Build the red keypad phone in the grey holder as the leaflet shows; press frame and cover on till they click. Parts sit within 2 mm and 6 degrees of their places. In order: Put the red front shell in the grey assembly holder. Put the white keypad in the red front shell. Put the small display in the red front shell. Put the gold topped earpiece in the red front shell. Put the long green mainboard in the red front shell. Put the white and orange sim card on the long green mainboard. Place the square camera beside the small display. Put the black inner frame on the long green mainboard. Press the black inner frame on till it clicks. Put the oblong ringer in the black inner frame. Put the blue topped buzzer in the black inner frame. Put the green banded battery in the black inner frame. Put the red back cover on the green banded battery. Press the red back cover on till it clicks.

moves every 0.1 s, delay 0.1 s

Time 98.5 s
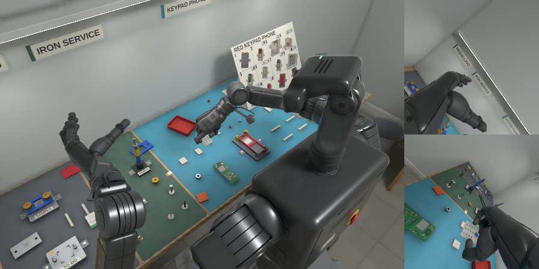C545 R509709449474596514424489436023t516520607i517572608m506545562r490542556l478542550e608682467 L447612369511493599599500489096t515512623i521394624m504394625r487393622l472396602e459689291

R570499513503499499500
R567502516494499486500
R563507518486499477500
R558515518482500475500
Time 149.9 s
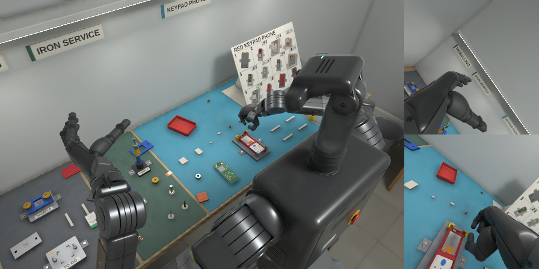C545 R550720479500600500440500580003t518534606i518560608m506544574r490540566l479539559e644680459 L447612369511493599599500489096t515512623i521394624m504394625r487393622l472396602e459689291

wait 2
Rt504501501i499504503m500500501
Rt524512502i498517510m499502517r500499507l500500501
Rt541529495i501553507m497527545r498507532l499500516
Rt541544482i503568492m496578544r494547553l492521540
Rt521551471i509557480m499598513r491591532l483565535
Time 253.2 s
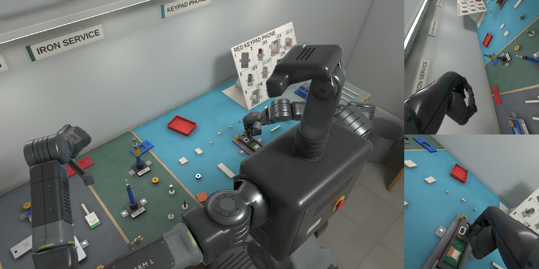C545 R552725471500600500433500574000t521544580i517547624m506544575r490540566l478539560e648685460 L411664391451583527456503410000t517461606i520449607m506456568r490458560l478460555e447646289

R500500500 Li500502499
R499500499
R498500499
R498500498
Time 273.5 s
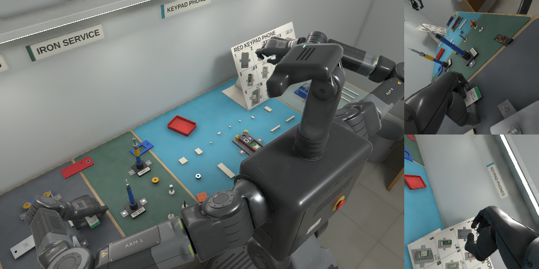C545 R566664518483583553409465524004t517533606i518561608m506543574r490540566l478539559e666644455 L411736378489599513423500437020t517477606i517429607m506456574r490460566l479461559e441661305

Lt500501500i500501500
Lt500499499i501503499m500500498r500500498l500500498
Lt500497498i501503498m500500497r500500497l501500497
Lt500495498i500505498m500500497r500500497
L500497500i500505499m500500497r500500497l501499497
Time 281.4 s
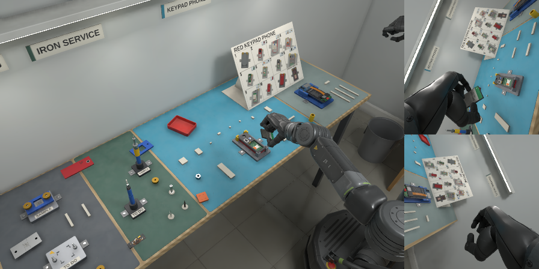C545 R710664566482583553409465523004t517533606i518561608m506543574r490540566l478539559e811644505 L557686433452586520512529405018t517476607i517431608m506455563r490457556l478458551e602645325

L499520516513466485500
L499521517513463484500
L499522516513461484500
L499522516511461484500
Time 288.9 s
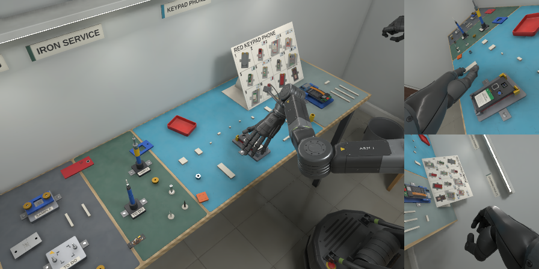C545 R710664567482583553409465523004t517533606i518561608m506543574r490540566l478539559e811644505 L561719457498600503577499563030t565403578i525361602m504355610r483368609l459392598e585669393

Lt497505504i494521516m500522513r500506504l500496496
Lt494521512i491554528m500570514r502546517l502516509
Lt483534512i493579521m501595480r505586496l511558510
Lt472543503i497565507m502572454r507582458l518575480
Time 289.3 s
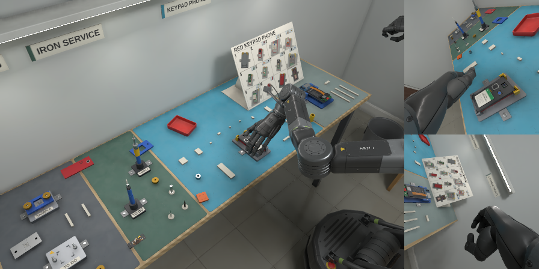C545 R710664567482583553409465523004t517533606i518561608m506543574r490540566l478539559e811644505 L561719457498600503577499563000t554412585i518397625m504405625r484394619l460394598e585669393

Lt473536494i500535498m501530457r506545451l515555462
Lt481523494r502511471l509517465
Lt491509496i500503499m501501494l503502486
Lt497503499i500504499m501500497r500500494l501501494
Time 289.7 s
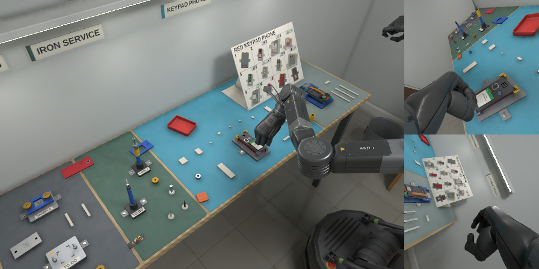C545 R710664567482583553409465523004t517533606i518561608m506543574r490540566l478539559e811644505 L561719457498600503577499563000t525453582i517447626m506456577r490460571l477461564e585669393

L495500498t498502499i500504499l500500496
L487503497498500499500m500500499
L482507496
L481510497498500499500t499501499
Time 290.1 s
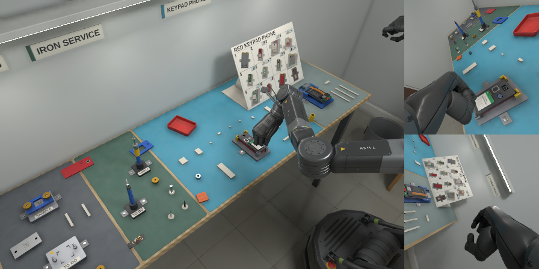C545 R710664567482583553409465523004t517533606i518561608m506543574r490540566l478539559e811644505 L558720456499600502577499563000t522455581i517451625m506456574r490460566l478461560e585669393

L486511497498500499500e500499503
L492511498t499500500
L498508499
hold
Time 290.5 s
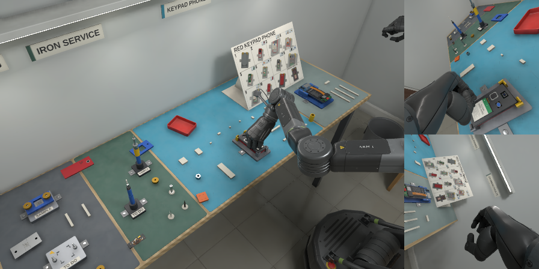C545 R710664567482583553409465523004t517533606i518561608m506543574r490540566l478539559e811644505 L553724456500600500577500563000t521456580i517452625m506456574r490460566l478461560e585669394

hold
L501499500
L502500500
L502500501
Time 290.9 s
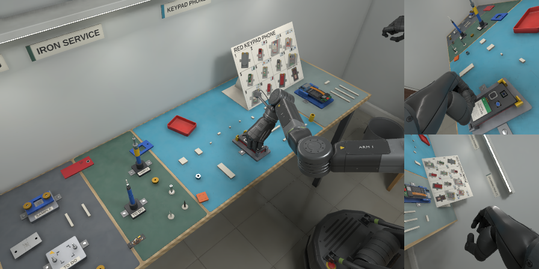C545 R710664567482583553409465523004t517533606i518561608m506543574r490540566l478539559e811644505 L554725456500600500577500563000t521456581i517452625m506456574r490460566l478461560e585669394

L502499501
hold
L502499500
L502499500
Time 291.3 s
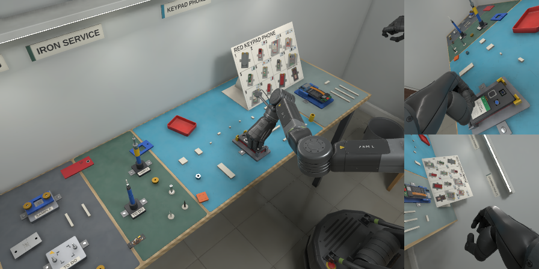C545 R710664567482583553409465523004t517533606i518561608m506543574r490540566l478539559e811644505 L554725456500600500577500563000t521456581i517452625m506456574r490460566l478461560e586669395

hold
hold
L500496499i500501500
L500489499
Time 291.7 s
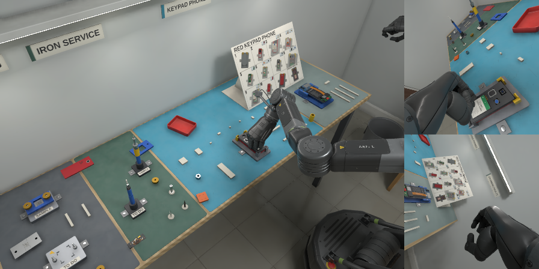C545 R710664567482583553409465523004t517533606i518561608m506543574r490540566l478539559e811644505 L555725457500600500577500563000t521456581i517451625m506456574r490460566l478461560e586669395

L500483499
L500480500
L500483500
hold
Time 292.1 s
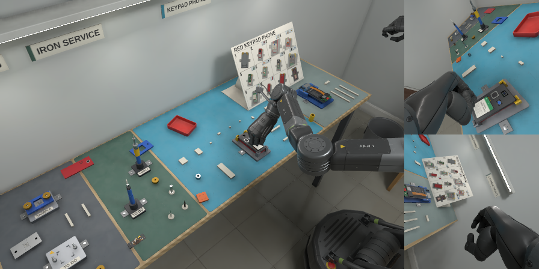C545 R710664567482583553409465523004t517533606i518561608m506543574r490540566l478539559e811644505 L555719457500600500577500563000t521456581i517453624m506456574r490460566l478461560e585668395

hold
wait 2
Lt500500508i499490503
Lt498508529i497471505
L500499499t496533542i498454502l501500500
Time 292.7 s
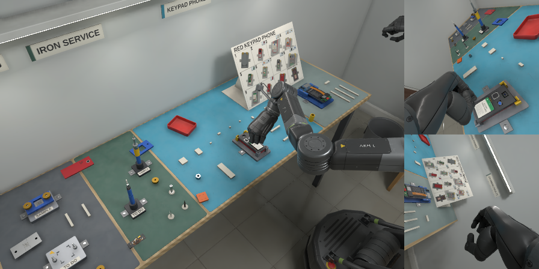C545 R710664567482583553409465523004t517533606i518561608m506543574r490540566l478539559e811644505 L555718457500600500577500563000t521456582i517451625m506456574r490460566l478461560e585667395

Lt495551532i499454497
Lt497545513i501469495l501500500
Lt498526499i500486496
Lt499510498
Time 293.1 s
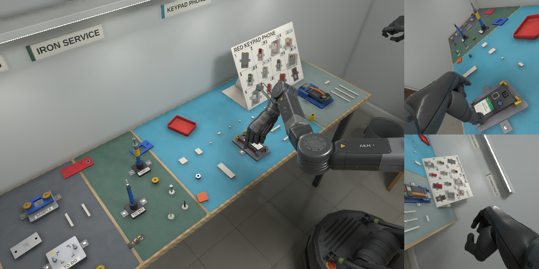C545 R710664567482583553409465523004t517533606i518561608m506543574r490540566l478539559e811644505 L555718457500600500577500563060t516502625i515399625m506456574r490460566l478461560e585667395

hold
hold
hold
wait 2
L501501499t500491502i500511502
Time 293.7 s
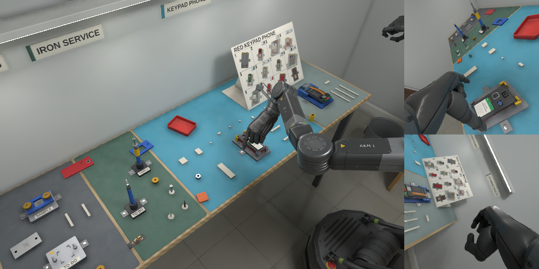C545 R710664567482583553409465523004t517533606i518561608m506543574r490540566l478539559e811644505 L555718457500600500577500563072t515512623i515395624m506456574r490460566l479461560e585667395

L501502500t500485501i500516500
L501503501t500485499i500516496
L501503502t500490494i500512488
L502504501500499500500t500491489i501512484
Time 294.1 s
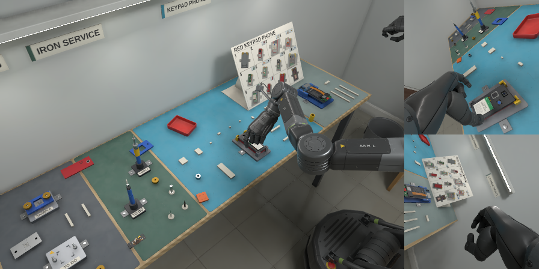C545 R710664567482583553409465523004t517533606i518561608m506543574r490540566l478539559e811644505 L555719457500600500577500563046t515496623i515413622m506456574r490460566l479461560e585667395

L502504501t501489484i501510488
L502505501t501490488i501510495
L502505502t501488493i501509499
L502505502t501490498i501505500
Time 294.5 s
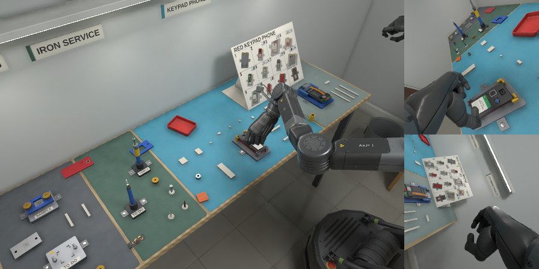C545 R710664567482583553409465523004t517533606i518561608m506543574r490540566l478539559e811644505 L556721458500600500577500564026t516483608i517428608m506456574r490460566l479461560e586668396

L502504502501499500500t502489499i501505500
L502504502t500501500i500501500
L502505502t499503499i500504498m500500498r500500498l500500499
L502505502t499503500i500503500m500501500r499500500l501500500
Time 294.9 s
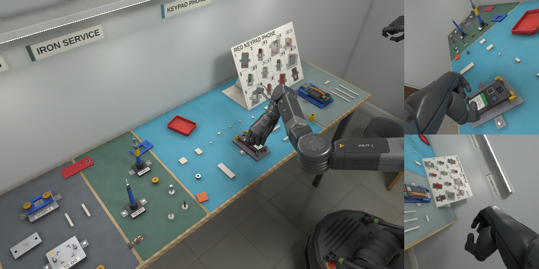C545 R710664567482583553409465523004t517533606i518561608m506543574r490540566l478539559e811644505 L557723459500600500576500565016t517475606i517433608m506456574r490460566l479461560e586669397

L502504501t500497500m500500501r500500501
L502504501r500500501
L501504501t501496500
L501503501t500499499i500501499
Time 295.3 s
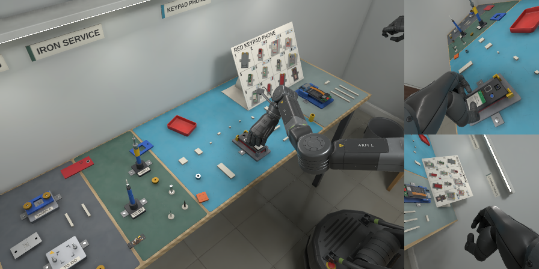C545 R710664567482583553409465523004t517533606i518561608m506543574r490540566l478539559e811644505 L558725460500600500576500565013t517474606i518436608m506456574r490460566l479461560e587670398

L501503500t501497499i501504498m500500498r500500498l500500499
L501503500t501500500i500501500m499500500r500499500l499500500
L500503500t500498500i500502500m500500499r500500499l500500499
L500502500t500499501i500498501m500500501r500500501l500500501
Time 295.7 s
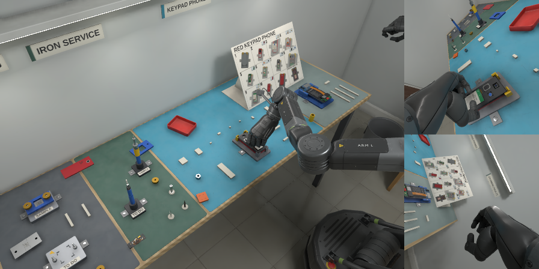C545 R710664567482583553409465523004t517533606i518561608m506543574r490540566l478539559e811644505 L558726461500600500576500565010t518472606i518437607m506456573r490460565l478461559e587671399

L500502499
L500502499
hold
L500501499
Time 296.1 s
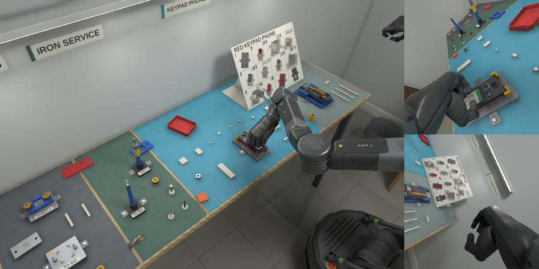C545 R710664567482583553409465523004t517533606i518561608m506543574r490540566l478539559e811644505 L558727461500600500576500565009t518470607i518436608m506456574r490460566l478461560e587672399

L500501499
L500502499
L500503499
L500503499
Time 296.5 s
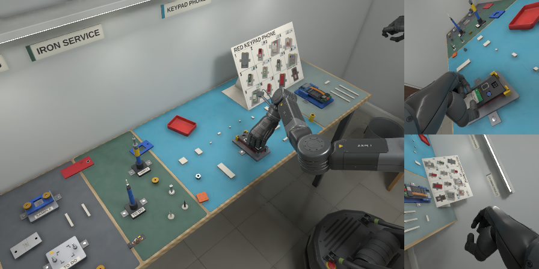C545 R710664567482583553409465523004t517533606i518561608m506543574r490540566l478539559e811644505 L558728461500600500576500565009t518470607i518436608m506456574r490460566l478461560e587672399

L500503499
L500503499i499499500e500498501
L500504499
L500504499
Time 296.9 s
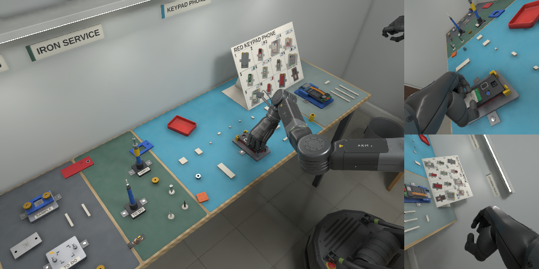C545 R710664567482583553409465523004t517533606i518561608m506543574r490540566l478539559e811644505 L558729461500600501576500565009t518470606i518436607m506456574r490460566l478461560e587672399

L500505499t500501500
L500505499
hold
Li499499502
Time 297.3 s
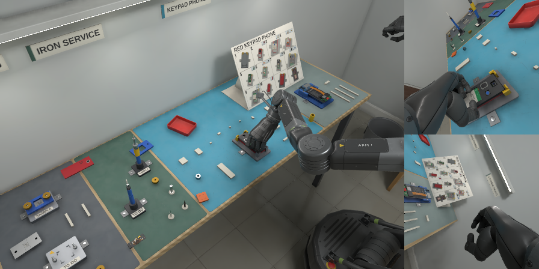C545 R710664567482583553409465523004t517533606i518561608m506543574r490540566l478539559e811644505 L558730461500600501576500565010t517470606i518436607m506456574r490460566l478461560e588672399

hold
L500502499t500501501
L500498499
L501490497
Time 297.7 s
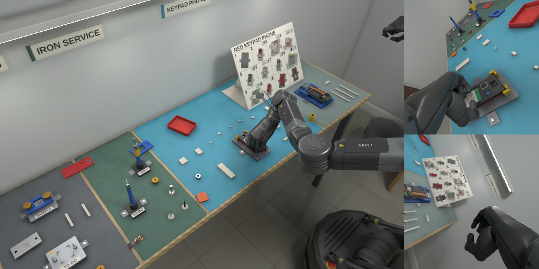C545 R710664567482583553409465523004t517533606i518561608m506543574r490540566l478539559e811644505 L558730461500600501576500565010t517471606i518436607m506456574r490460566l478461560e588672399

L503481495
L505474492
L507474491t500499500i500501499e494486491
L505482493e495487494
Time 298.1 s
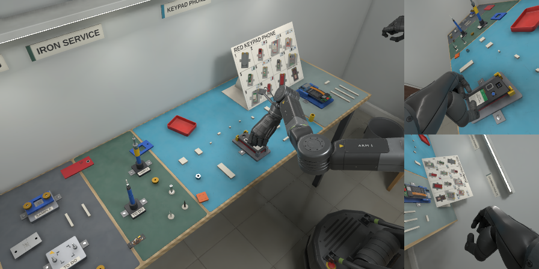C545 R710664567482583553409465523004t517533606i518561608m506543574r490540566l478539559e811644505 L559723459500600501576500565011t517471607i517435609m506456574r490460566l478461560e586670397

L503492496
hold
hold
hold
